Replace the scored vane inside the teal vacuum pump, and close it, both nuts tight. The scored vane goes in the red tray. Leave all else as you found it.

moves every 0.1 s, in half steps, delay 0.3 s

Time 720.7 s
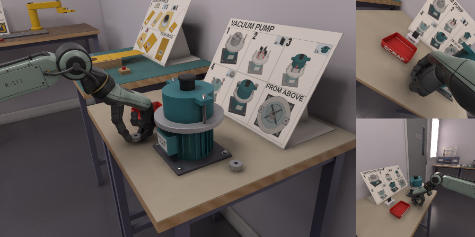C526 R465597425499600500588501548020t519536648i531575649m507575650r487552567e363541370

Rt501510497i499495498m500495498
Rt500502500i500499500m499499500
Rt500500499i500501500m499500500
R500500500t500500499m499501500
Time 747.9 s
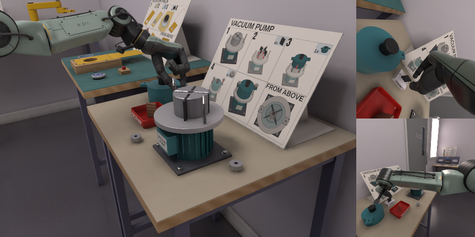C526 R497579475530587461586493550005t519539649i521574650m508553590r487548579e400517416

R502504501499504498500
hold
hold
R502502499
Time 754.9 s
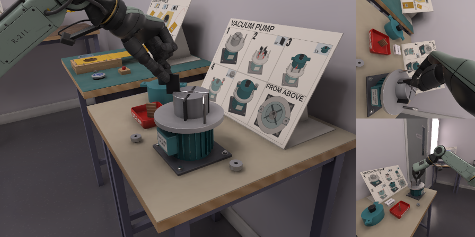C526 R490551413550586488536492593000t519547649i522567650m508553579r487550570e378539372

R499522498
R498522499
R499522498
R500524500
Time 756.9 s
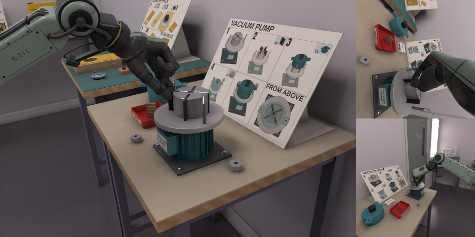C526 R490562412550586488536492593000t519547649i522569651m508553579r487550570e375539371

Rm500501504r500499506
R501500502i500502500m500502505r500499507
Ri500499500m500499507r500499506
Rr500499504
Rm499498504
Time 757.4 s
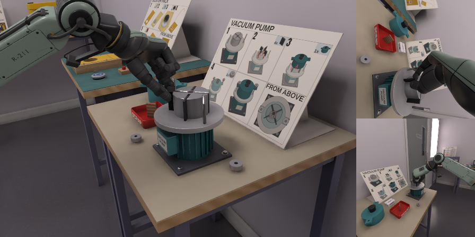C526 R490562412550586488536492593005t519540649i521575650m508554582r487549574e375539371

Rm499500502r500500502
hold
Rm500500501
R500492500
R500482500
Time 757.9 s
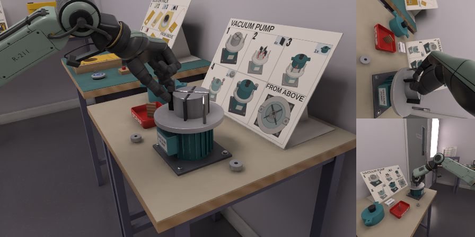C526 R490562412550586488536492593004t519540649i521573650m508553589r487548580e375539371

R500472500
R500466500
R500454500
R500446500
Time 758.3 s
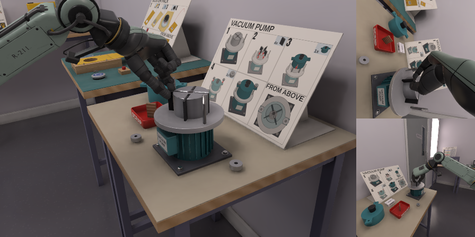C526 R490558412550586488536492593004t519540649i521573650m508552589r487548580e376539371

R500456500
R500472500
R502486499
hold
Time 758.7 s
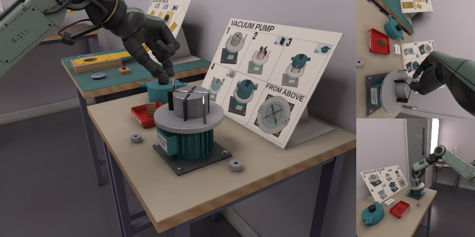C526 R490548412550586488536492593004t519540649i521573650m508552589r487548580e380538372

hold
hold
hold
Rt500494501i500508502m500500505
Rt500479503i499525503m499505524
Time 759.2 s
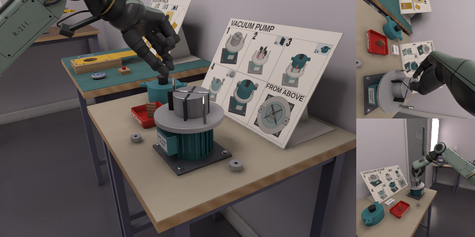C526 R490547412550586488536492593004t519540649i521573650m508552589r487548580e381538372

Rt500461502i505539502m498531550
Rt501456498i509541498m498560553
Rt501467496i509528496m501559534
Ri506514497m503545511
Rm502522500
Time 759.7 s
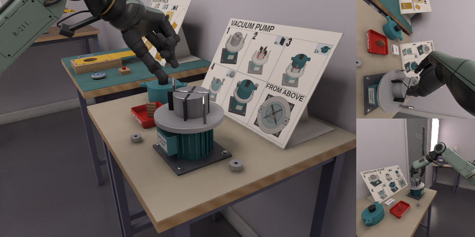C526 R490547412550586488536492593072t519504651i525611653m506579639r487548580e381538372

hold
Rm500504500
R499500502t500501500i500496500m500497500
R498500513504502501500t500504501i500492501m500493500
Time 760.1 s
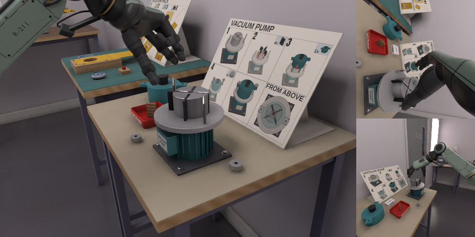C526 R490547412550586488536492593115t520488648i531625649m508625649r487548580e381538372

R496500530509504504500t500508501i500490501m500490500
R496504557519510509500t500510501i500490500m500489500
R495508583529516514500t499511500i500490500m500489500
R493514598535520519500t499511500i500490500m500489500
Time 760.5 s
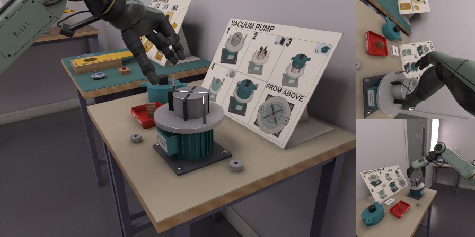C526 R490547416549587490538489592108t520491648i531617650m508619649r487548580e381538373

R493518604540524522500t500511500i500490500m500489500
R493522606542526523500t500511500i500489500m500489500
R493526606541528528500t500511500i500489500m500489500
R493530604540528530500t500510500i500489500m500489500
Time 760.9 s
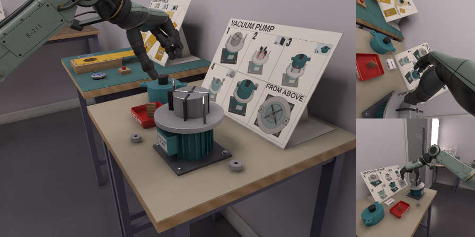C526 R488550437535593506554474580080t519505649i531604650m508605650r487548580e382537377

R493532604540526530500t500510500i500495500m500495500
R493534604538526531500t500508500i500495500m500495500
R492536602535526534500t500499500i500498500m500499500
R494536602533526534500t500502499i500495499m500496499r500500498
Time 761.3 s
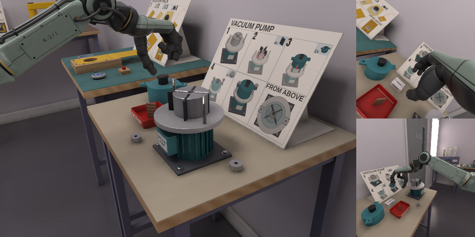C526 R485556461517594529575469558055t519518649i531592650m508592650r487548580e384536382

R494538602529524535500t500501500i500499500m500498500r499500500
R492540596526520532500t500502500i500499500m501500500r499500500
R493536585520518527500t500505500i500498500m500499500r500500499
R495526562514512519500t500502500i500501500m500499500r501500500
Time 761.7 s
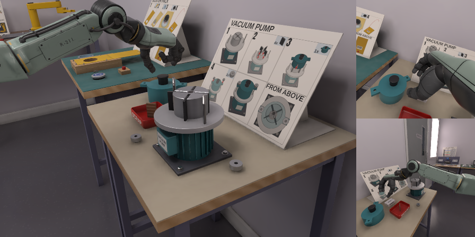C526 R483565484500587549592481535048t519521648i531588650m508589649r487548579e389533391

R497516538509508510500t500504500i500499500
R499508517t500499500i500501500r500500501
hold
R500500500500500500500i500501500
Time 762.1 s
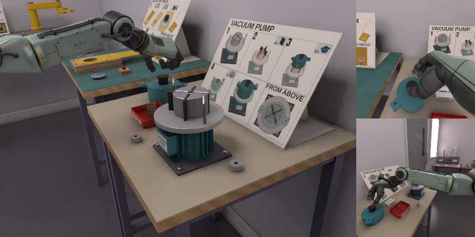C526 R481571499492581559597492524045t520524649i531588650m508588649r487548579e393529398

hold
R500502500
R500510500
R500518500500498500500
R500526500
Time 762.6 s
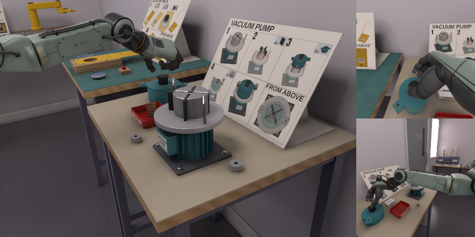C526 R481571500492580559597492524046t519523649i531588650m508588649r487548580e393529399

R499530498
R499530498
R500528500
R500520500
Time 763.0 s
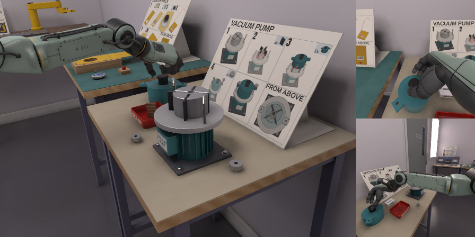C526 R481576500491580559597492525046t519523649i531589650m508588649r487548580e393529399

R500512500
R500506500
hold
hold
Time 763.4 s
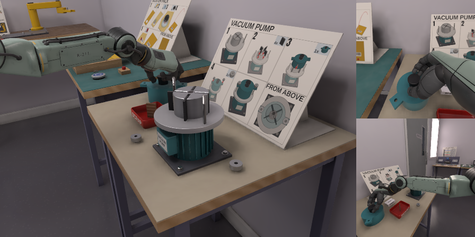C526 R481581500491580559597492525046t519523649i531589650m508588649r487548580e394528399

Rt500503500i500497500m500497500
Rt500505500i500495500m500496500
hold
Rt500504500i500495500m500496500
Rt500504500i500501500m500496500
Rt500504500i500501500m500496500
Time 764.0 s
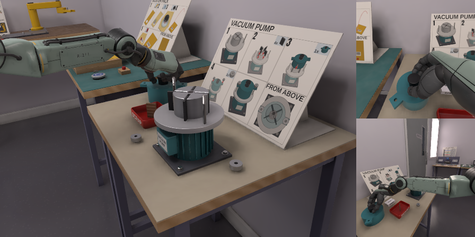C526 R481581500491580559597492525040t520527649i531585650m508585649r487548580e394528399

Rt500504500m500496501
Rt500499500m500496501
Rt500506498i500496499m500498499
Rt502520495i499490498m500492496r500500497
